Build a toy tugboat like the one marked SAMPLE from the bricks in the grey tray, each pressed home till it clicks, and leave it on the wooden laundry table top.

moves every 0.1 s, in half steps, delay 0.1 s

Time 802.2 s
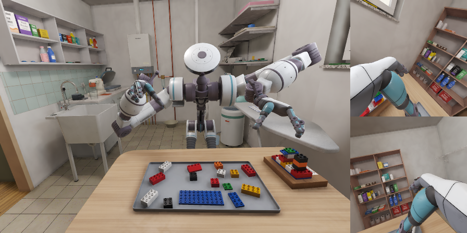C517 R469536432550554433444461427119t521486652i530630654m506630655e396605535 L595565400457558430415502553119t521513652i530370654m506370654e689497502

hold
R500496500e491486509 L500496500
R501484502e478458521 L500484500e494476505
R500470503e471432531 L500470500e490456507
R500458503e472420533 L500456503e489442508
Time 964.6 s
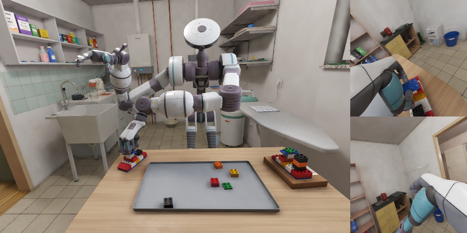C517 R399497466510554416415461465119t521486652i530630654m506630655e391569589 L438605436494600501540501592011t524466635i527426630m509444579e567544459

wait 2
L500526497
L500522497
L500518497
L500516497
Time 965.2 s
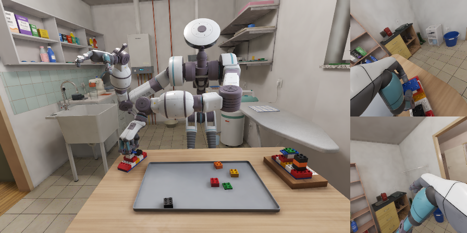C517 R398497466510554417415461465119t521486652i530630654m506630655e391569589 L438605436494600502540501592011t524466635i527426629m509444579e567545459

L500514497
Le500498500
hold
hold
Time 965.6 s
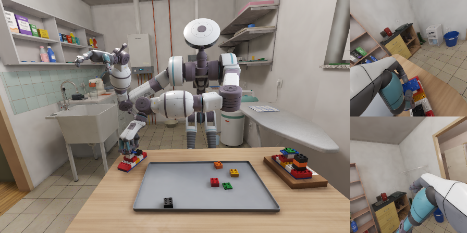C517 R398497466510554417415461465119t521486652i530630654m506630655e391569589 L438605436494600501540501592011t524466635i527426630m509444579e567544458

L499512498
L500508500
L500506500
L500504500
hold
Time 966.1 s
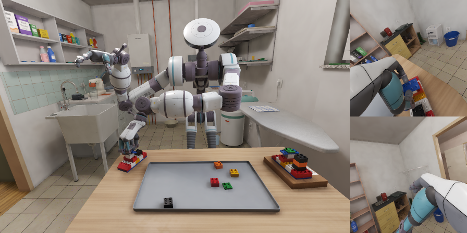C517 R398498465510554417415461465119t521486652i530630654m506630655e391569589 L438605436495600501540501592011t524466636i527426630m509444579e567544458

hold
L500500500
L500496500
L499496498
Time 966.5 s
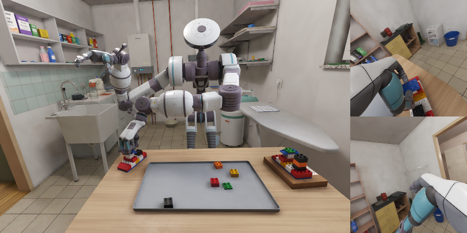C517 R398497465510554417415461465119t521486652i530630654m506630655e391569589 L438605436495600501540501592011t523467636i527427630m509444579e567544458

L498498497502498496500
L498500497
L496500498502498496500
L497506500500498497500
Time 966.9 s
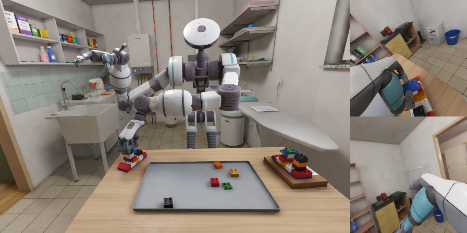C517 R398497465510554417415461465119t521486652i530630654m506630655e391569589 L438604435497600502539499592011t523467636i527427630m509444579e566543459

L497510500
L500512500
L502514499
L502518499
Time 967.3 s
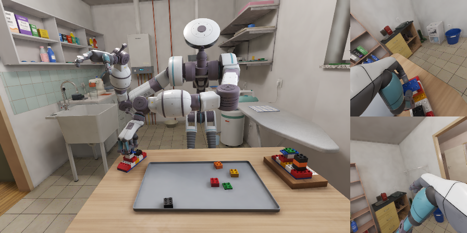C517 R398497466510554417415461465119t521486652i530630654m506630655e391569589 L438605435498600502538499592011t524467636i527427630m509444579e564543459

L500522500
L500526500
L500530500t502484491i501509499
Lt502487493i501507500m500501501
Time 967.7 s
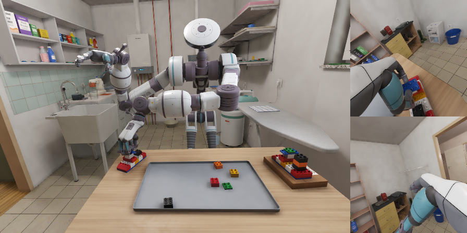C517 R398497466510554416415461465119t521486652i530630654m506630655e391569589 L438605435497600502538499592010t524465634i527426630m509444579e564544459

L500532497t501490495i500505501m500501502
Lt501494497i500504502m500501503
Lt501497498i500502503m500501503
L500526497t501499500i499501504m500501504e500502500
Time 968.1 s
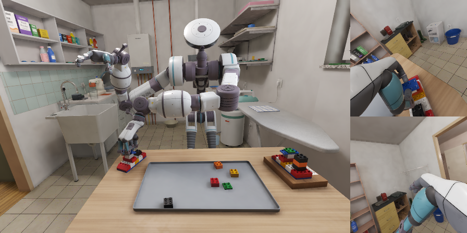C517 R398497466510554416415461465119t521486652i530630654m506630655e391569589 L438605435497600502538499592009t523464632i527424631m509445582e564544459

L500522497i500501503m500500504
L500518497
L502516496m500500503
L502514496
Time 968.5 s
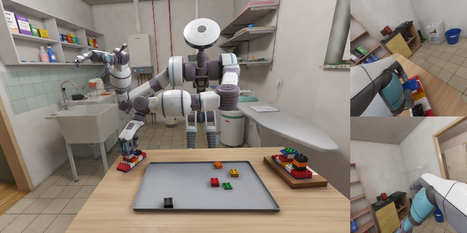C517 R398497466510554417415461465119t521486652i530630654m506630655e391569589 L437605435498600502538499592009t523464632i527423633m509445586e564543459

hold
L500516497
hold
hold
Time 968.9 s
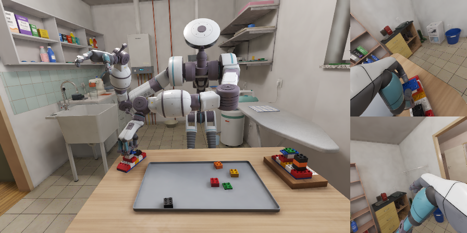C517 R398497466510554416415461465119t521486652i530630654m506630655e391569589 L437605435498600502538499592009t524464633i527423634m509446588e564543459

L502512499
L500510500
L500506500
L500504500
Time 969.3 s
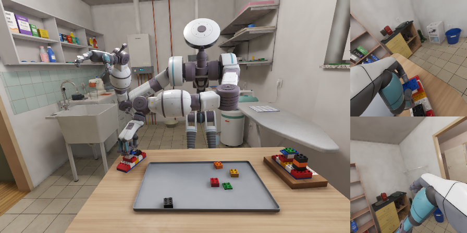C517 R398497466510554417415461465119t521486652i530630654m506630655e391569589 L437605435498600502538499592010t524464633i527422634m509446588e564543459

hold
hold
L500500500
L500496500
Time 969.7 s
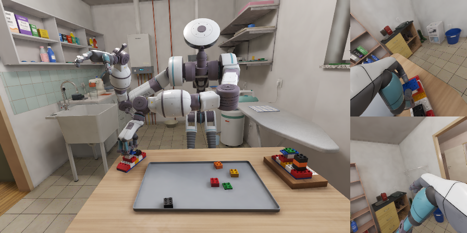C517 R398497466510554417415461465119t521486652i530630654m506630655e391569589 L437605435498600502538499592010t524464633i527422635m509446588e564543459

L497496500t500497499i500505499
L496498498500502500500
L494500499502504499500
L496502501503504500500
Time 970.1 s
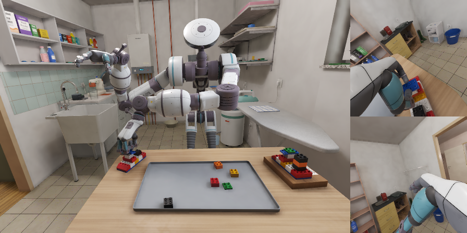C517 R398497465510554417415461465119t521486652i530630654m506630655e391569589 L437604435498600502539499592010t524465634i526423635m509446588e564542459

L497506500
L500510500
L500510500
L500514500
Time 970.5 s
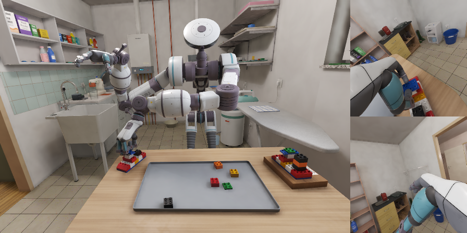C517 R398497465510554417415461465119t521486652i530630654m506630655e391569589 L436604435498600503540498592010t524465633i526423635m509446588e564543459

L500518500
L500522500
L500526500500500500500i501505498
L500528497
